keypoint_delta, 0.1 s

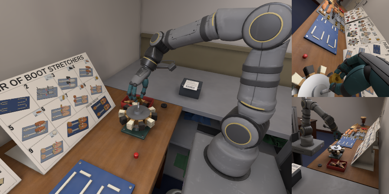R -11 315 500, 0 100 0, -75 0 -66, 18, tips 13 24 104, 20 55 105, 5 55 105. Base. Camera 486, 3 53 85, 100 -6 0

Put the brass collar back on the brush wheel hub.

R501506514490500490512500511t501511498i499493498m500496499 B500500500
